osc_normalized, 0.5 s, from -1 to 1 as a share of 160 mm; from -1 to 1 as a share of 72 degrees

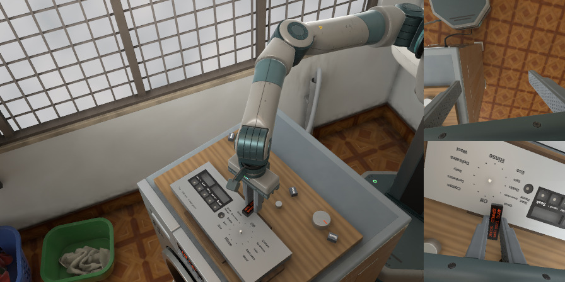R 774 -178 90, 0 0 -100, 8 -100 0, 20. L 509 262 268, 0 0 -100, 0 100 0, 128. Camera 1179 242 1049, -37 -53 -76, -76 64 -8

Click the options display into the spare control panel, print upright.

[0.059, -0.281, 0.001, 0.000, -0.002, -0.552, 1.00, 0.000, 0.000, 0.000, 0.000, 0.000, 0.000, -1.00]
